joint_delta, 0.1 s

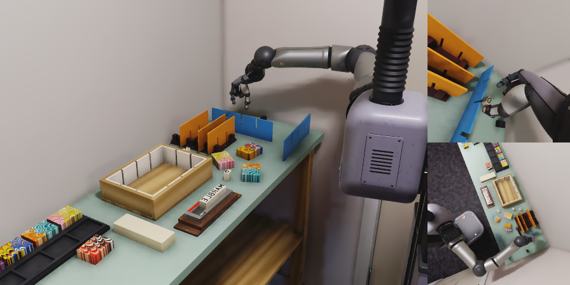R joints 149 84 28 89 73 56 -139, 495 -495 107, 0 3 -100, 85 -53 -1, 31, tips 13 9 104, 13 70 105, 5 36 62, -9 34 55. Torso joints 695. Base. Camera 86 1042 734, 28 -85 -44, -95 -31 -1

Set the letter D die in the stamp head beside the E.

R418458478408551392469499t500500500i500500500m500500500r500500500 B500500500
